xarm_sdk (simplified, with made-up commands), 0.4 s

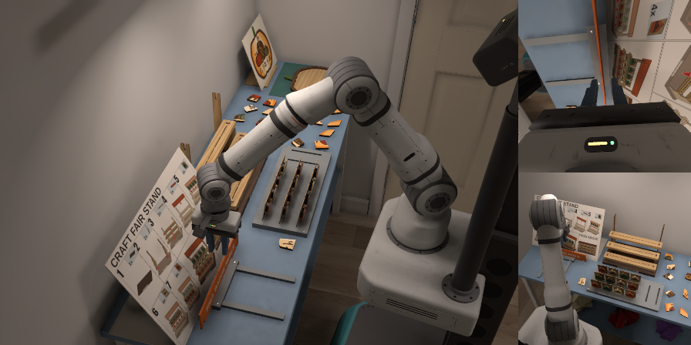R 502 302 899, 1 -1 -100, 99 13 1, 25. Camera 2 1181 2010, 31 -69 -65, -92 -40 -1
arm.set_servo_cartesian([502.2, 302.2, 899.3, 179.6, 0.8, 97.4])
arm.set_gripper_position(190)

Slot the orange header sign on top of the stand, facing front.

arm.set_servo_cartesian([493.3, 318.6, 867.2, 179.6, 0.5, 97.5])
